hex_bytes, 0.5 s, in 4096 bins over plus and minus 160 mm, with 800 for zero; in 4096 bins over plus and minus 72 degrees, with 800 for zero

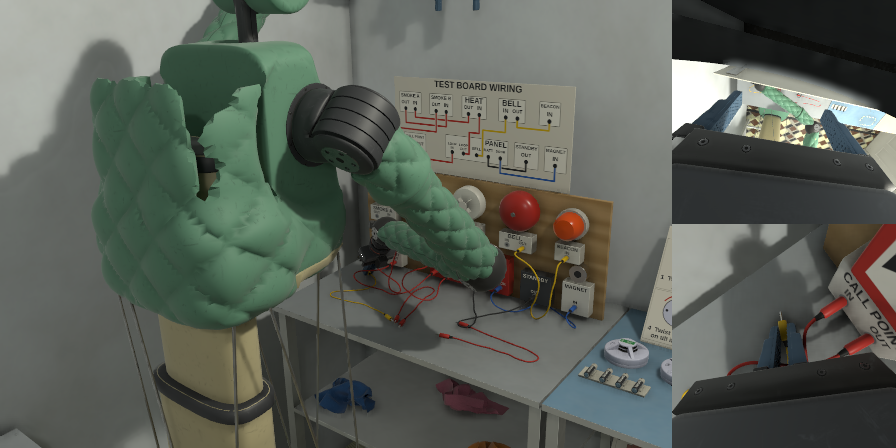R 52 905 2045, -27 82 51, 88 0 48, 11. L 330 108 2018, 0 100 0, 76 0 -65, 110. Camera 921, -2 34 94, 100 6 0

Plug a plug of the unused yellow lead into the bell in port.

A5A48D8A77E77FF810FFF8087F4805800800800000
